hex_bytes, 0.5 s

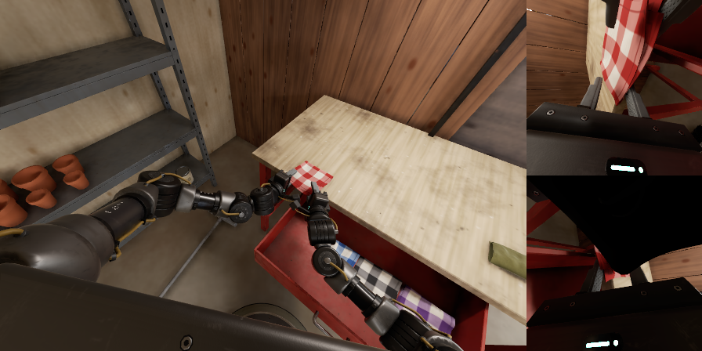R 184 622 444, 6 29 96, 22 -94 27, 40. L 114 620 505, 56 34 76, -22 94 -26, 42. Base. Camera 1458, 0 77 64, 100 0 0

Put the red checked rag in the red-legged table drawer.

800800800800800800A1C80A8017F7800800800A54800800800
